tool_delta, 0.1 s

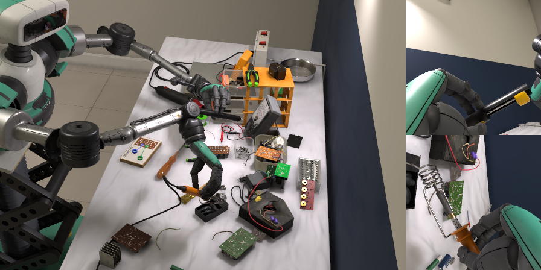R 29 1039 1139, -30 66 -69, 95 18 -24, 10, tips 26 40 122, 20 68 127, 4 63 127, -12 55 121, -27 58 110. L 80 1004 1480, 14 34 -93, -47 85 24, 16, tips 15 -29 124, 24 -59 125, 6 -61 125, -10 -42 58, -22 -41 53. Base. Camera 1181, 2 59 80, 100 -4 0

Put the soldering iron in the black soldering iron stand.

R505502500500500500490t497518492i500484496m500499500r500499500l500500500 L500500500500500500485t501494499i499503499m500501499r500500500l500500500
